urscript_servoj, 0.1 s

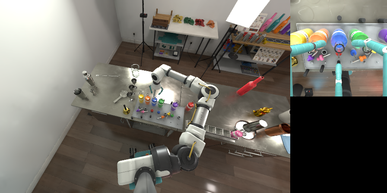R joints 98 45 -105 86 -84 82 5, 563 -205 216, -1 0 -100, -82 -57 1, 66, tips 0 -39 199, 34 20 200, -34 20 200. Torso joints 535. Base. Camera 42 -20 1143, 49 -8 -87, -17 -98 0
servoj([1.7164, 0.7813, -1.8321, 1.5001, -1.4585, 1.4315, 0.0883])
rq_move(159)
set_thumb([0.000, -0.039, 0.199])
set_index([0.034, 0.020, 0.200])
set_middle([-0.034, 0.020, 0.200])
set_torso([0.535])
set_base([0.000, 0.000, 0.0000])

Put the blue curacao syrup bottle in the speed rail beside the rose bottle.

servoj([1.6902, 0.7822, -1.8396, 1.5025, -1.4781, 1.4009, 0.0922])
rq_move(158)
set_base([0.000, 0.000, -0.0002])
